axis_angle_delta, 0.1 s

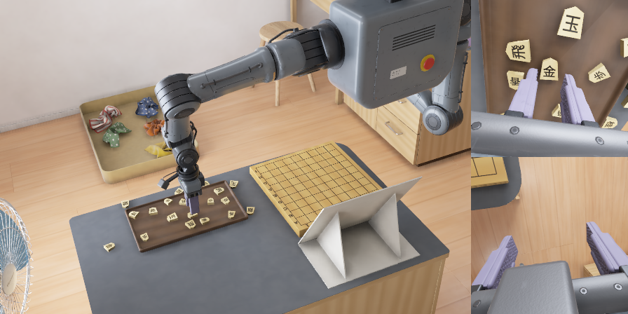R 376 -168 194, 25 21 -95, 97 -3 25, 94. L 255 526 45, 0 0 -100, 100 -9 0, 33. Base. Camera -1150 994 1305, 74 -33 -59, -45 -89 -7

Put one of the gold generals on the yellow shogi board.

right position: 0.0 0.0 0.0
left position: 0.1 0.0 -1.3; rotation: -0.54 0.46 -0.71 0.7
base: 0.0 0.0 0.0
